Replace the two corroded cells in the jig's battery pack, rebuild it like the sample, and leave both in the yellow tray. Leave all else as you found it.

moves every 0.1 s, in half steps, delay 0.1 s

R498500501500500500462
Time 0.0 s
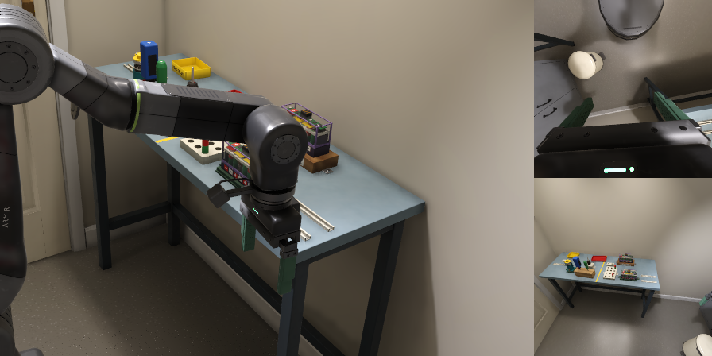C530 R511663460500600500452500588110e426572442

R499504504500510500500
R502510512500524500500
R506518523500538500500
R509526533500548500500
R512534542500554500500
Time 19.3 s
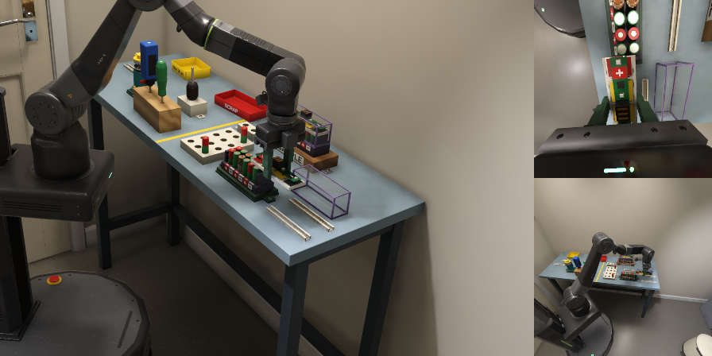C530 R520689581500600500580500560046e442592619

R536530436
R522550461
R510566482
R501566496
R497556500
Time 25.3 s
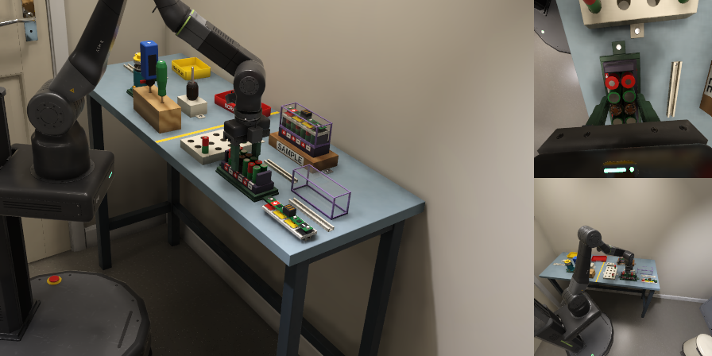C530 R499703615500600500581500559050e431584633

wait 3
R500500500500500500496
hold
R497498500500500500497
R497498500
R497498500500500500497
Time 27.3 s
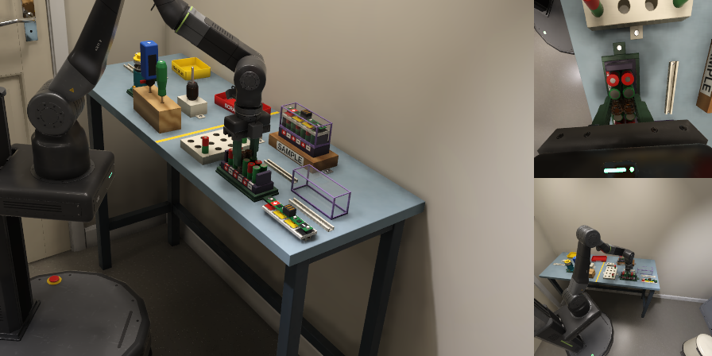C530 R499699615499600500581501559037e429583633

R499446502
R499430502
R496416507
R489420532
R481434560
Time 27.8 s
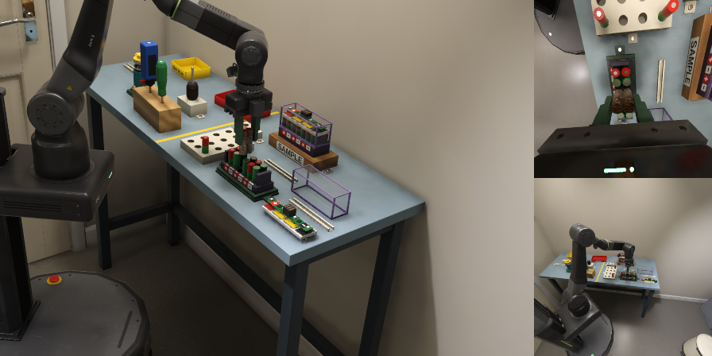C530 R499683616500600500581500559036e421579634

R475452583
R472462596
R471466603
R469466605
R469468605
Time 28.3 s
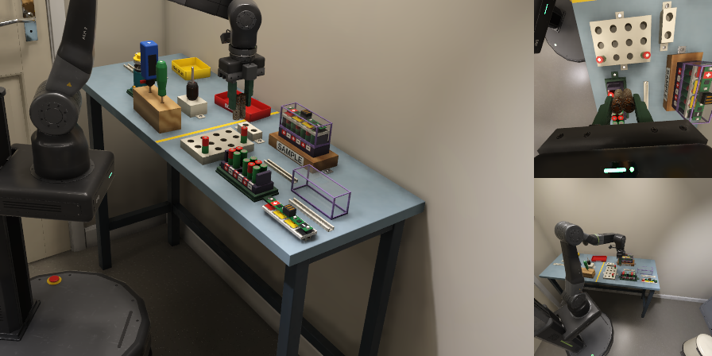C530 R493670638500600499581501559036e408574640

R469470605
R470476608
R470480608
R470486608
R470492608
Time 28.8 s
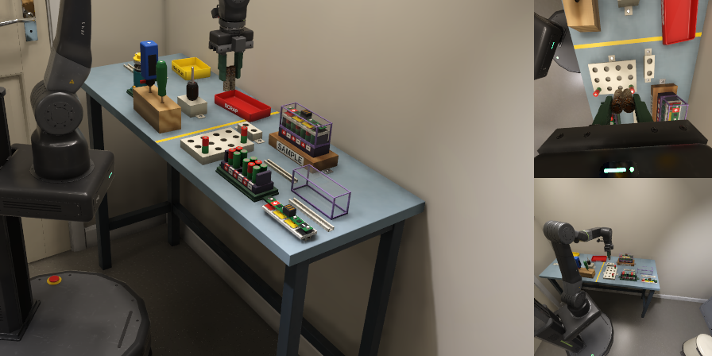C530 R485663667500600499581501559036e401573646

R468496609
R468498609
R470500608
R470500608
R470500608
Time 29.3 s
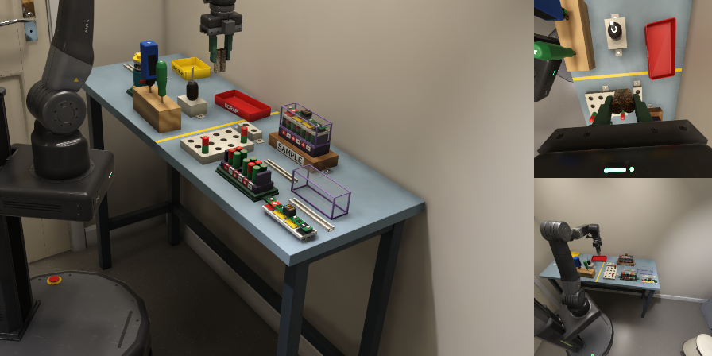C530 R476662697500600499581501559036e400574654

R470498608
R468498606
R468500606
R470502608
R471506606
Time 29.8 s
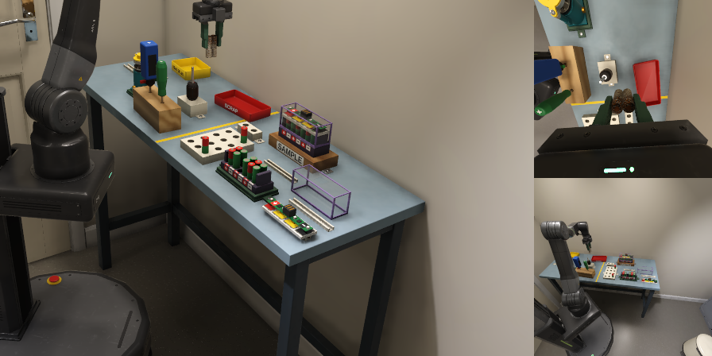C530 R468662726500600499581501559036e402577667

R471516603
R471528601
R470540598
R473550595
R473554592
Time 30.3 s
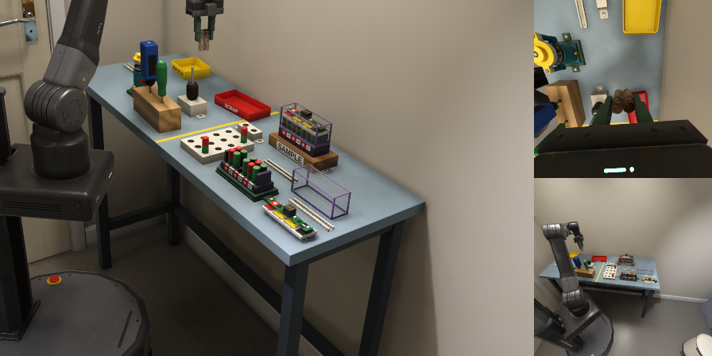C530 R461667752500600499581501559036e404586685

R473556592
R473554592
R474554590
R477548580
R479542569
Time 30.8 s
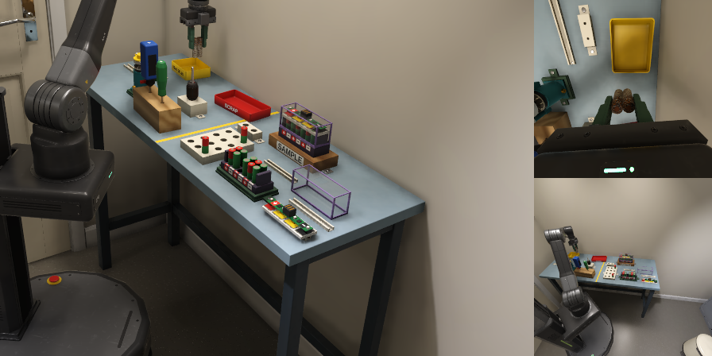C530 R453683780499600499581501559036e405600705

R484528550
R490518531
R497506513
hold
hold
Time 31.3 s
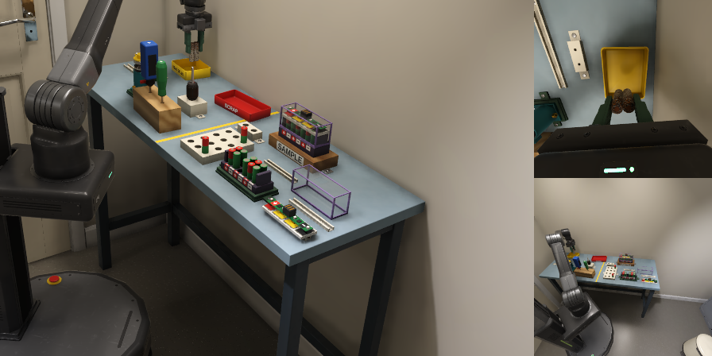C530 R449691793499600499581501559036e405610714

hold
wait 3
R500498494
hold
hold
hold
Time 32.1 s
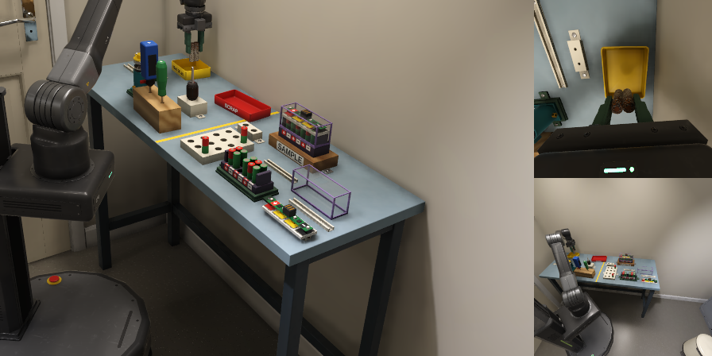C530 R449691792499600500581501559036e405610714

R503510500
R504524501
R502540501
R500546500501500498500
R500542500
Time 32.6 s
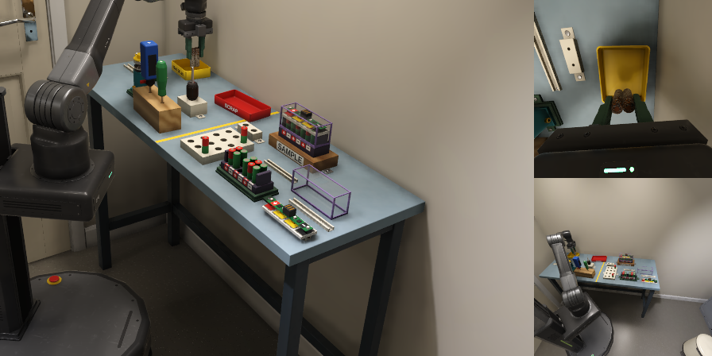C530 R450697793499600500581501559036e405612716

R500530497
R500520497
R500512497
R498506499
hold
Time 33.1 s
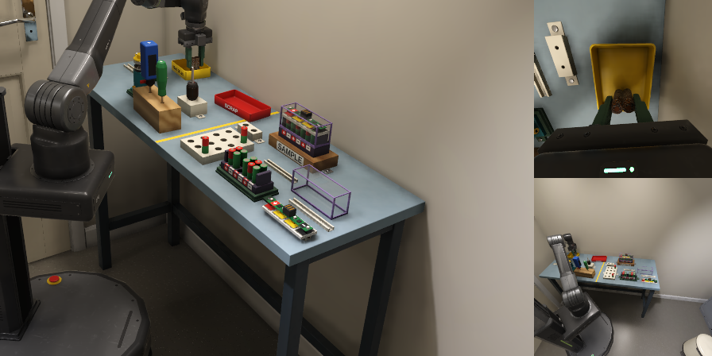C530 R450704793500600500581500559036e406614717

R498500499500500500497
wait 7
R498500499500500500512
hold
hold
hold
hold
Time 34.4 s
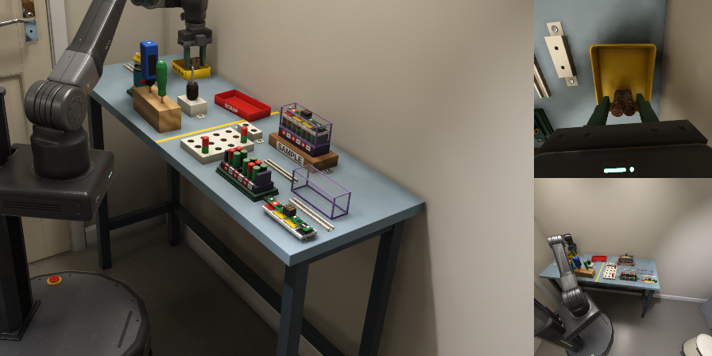C530 R450705793500600500581500559047e406614717

hold
R501482498
R500464497
R501440496
R501424490
